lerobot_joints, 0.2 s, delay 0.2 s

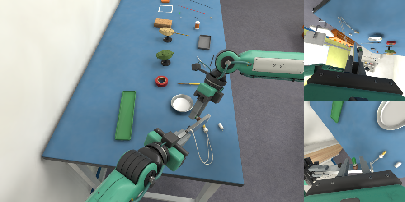R joints 88 37 -94 82 -59 68 23, 648 -110 139, -15 56 -81, 21 -79 -58, 34. L joints 80 43 -90 110 -86 24 -16, 585 -7 185, 24 -86 -45, 96 27 1, 12. Torso joints 601. Camera 378 207 727, 54 -29 -79, -51 -86 -3
{"right_j1.pos": 87.8, "right_j2.pos": 37.0, "right_j3.pos": -93.9, "right_j4.pos": 82.3, "right_j5.pos": -58.7, "right_j6.pos": 68.0, "right_j7.pos": 22.6, "right_grip.pos": 31, "left_j1.pos": 80.2, "left_j2.pos": 42.6, "left_j3.pos": -90.0, "left_j4.pos": 110.5, "left_j5.pos": -85.8, "left_j6.pos": 23.7, "left_j7.pos": -15.9, "left_grip.pos": 11, "t1.pos": 601.4}

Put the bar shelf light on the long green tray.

{"right_j1.pos": 90.2, "right_j2.pos": 39.3, "right_j3.pos": -93.8, "right_j4.pos": 85.9, "right_j5.pos": -61.0, "right_j6.pos": 65.4, "right_j7.pos": 26.9, "right_grip.pos": 31, "left_j1.pos": 79.3, "left_j2.pos": 42.6, "left_j3.pos": -88.8, "left_j4.pos": 110.5, "left_j5.pos": -85.9, "left_j6.pos": 24.3, "left_j7.pos": -28.5, "left_grip.pos": 0, "t1.pos": 601.4}
